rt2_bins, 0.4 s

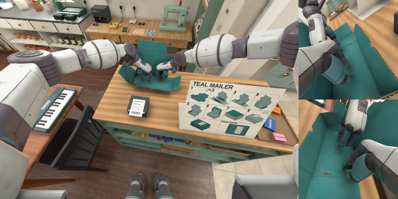R 733 -95 22, 0 0 -100, 56 83 0, 0, tips 23 47 152, 30 66 153, 6 67 153. L 725 29 25, 1 1 -100, 11 99 1, 8, tips 21 -38 153, 24 -78 154, 9 -54 91. Base. Head 0 56. Camera 108 0 646, 56 0 -83, 0 -100 0

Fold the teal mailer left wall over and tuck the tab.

0 127 128 130 128 128 128 255 128 128 128 128 128 128 128 128 128 126 142 173 127 136 149 212 128 135 128 127 121 128 128 128 130 128 128 128 128 128
